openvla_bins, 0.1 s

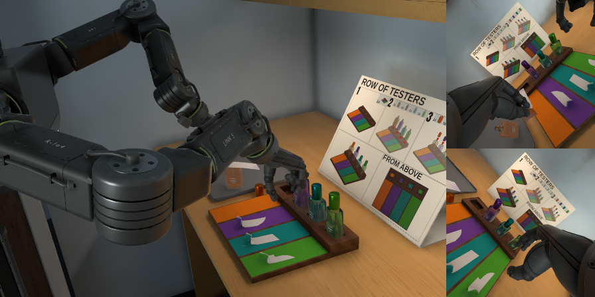R 125 87 893, 12 91 39, 87 -28 41, 39, tips 13 13 104, 20 65 106, 5 65 105, -8 34 55, -18 33 50. L 4 22 1074, 11 92 38, -97 19 -17, 0, tips 12 -31 106, 20 -39 104, 5 -38 105, -8 -36 47, -18 -35 43. Base. Camera 604, -12 -91 -39

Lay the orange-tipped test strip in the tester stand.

128 128 128 128 128 128 125 128 128 128 128 128 128 128 128 128 128 128 128 128 128 128 130 142 134 129 128 128 0 128 128 128 128 128 128 128 128 128 128 128 128 128 128 128 128 128 128
